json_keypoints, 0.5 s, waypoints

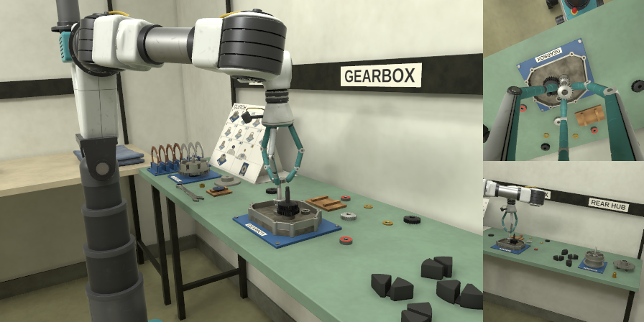R 424 -256 125, 0 0 -100, 76 65 0, 32, tips 0 -20 198, 21 13 199, -18 11 199. Base. Camera -119 -1145 416, 43 88 -22, 89 -45 -6
{"arm": {"points": [423.5, -256.5, 244.7, 404.0, -272.6, 124.6, 443.3, -239.3, 124.8], "thumb": [0.0, -20.4, 198.3], "index": [21.5, 12.9, 199.3], "middle": [-17.9, 11.2, 199.1]}, "base": [0.0, 0.0, 0.000]}

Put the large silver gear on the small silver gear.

{"arm": {"points": [422.8, -256.3, 200.6, 409.0, -267.4, 80.5, 437.0, -243.8, 80.7], "thumb": [1.0, -12.4, 196.3], "index": [4.4, 3.0, 193.8], "middle": [-3.7, 5.8, 195.0]}, "base": [-0.1, 0.1, 0.000]}
